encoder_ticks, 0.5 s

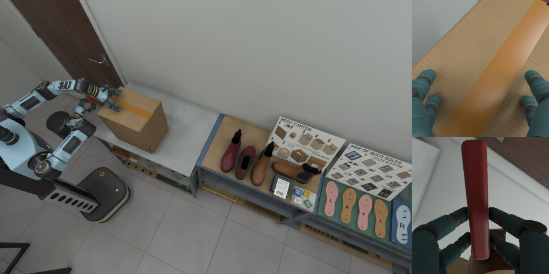R joints 94 -9 -124 100 -2 -92 94, 501 139 236, 96 28 1, -16 50 85, 15, tips 19 -17 130, 19 14 130, -19 15 130, -19 -16 130. L joints 94 -1 -68 65 65 -76 117, 596 -130 377, 51 -40 -76, -62 -79 -1, 110, tips 18 63 131, 19 -63 131, -19 -63 131, -19 65 130. Torso joints 768. Base. Camera 352 -1082 1482, 33 30 -89, 66 -75 0
3118,1947,635,3182,2028,1005,3113,15,19,-17,130,19,14,130,-19,15,130,-19,-16,130,3116,2033,1279,2792,2791,1185,3375,110,18,63,131,19,-63,131,-19,-63,131,-19,65,130,768,0,0,2048

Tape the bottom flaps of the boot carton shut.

3019,1925,673,3110,1963,1010,3061,0,19,12,114,18,-27,99,-20,-28,94,-20,27,97,3124,2041,1285,2794,2803,1176,3371,110,18,63,131,19,-63,131,-19,-62,131,-19,60,132,767,0,0,2048
